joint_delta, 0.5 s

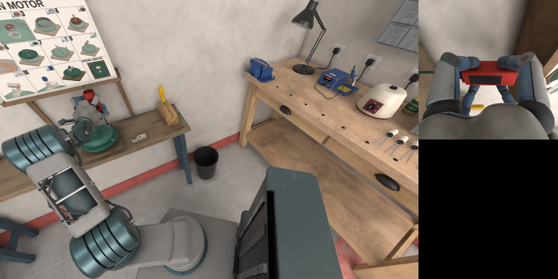R joints -18 52 45 89 37 -36 70, 664 -464 226, 44 -90 -4, -62 -34 71, 57, tips 0 -38 157, 39 0 156, 0 38 156, -40 0 157. Torso joints 510. Base. Head -78 48. Camera -43 86 701, 14 -66 -74, -98 -21 0

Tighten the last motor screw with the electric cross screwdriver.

R502499501498499498500485t500528488i454495473m501458477r545495476 B500500500 E500500
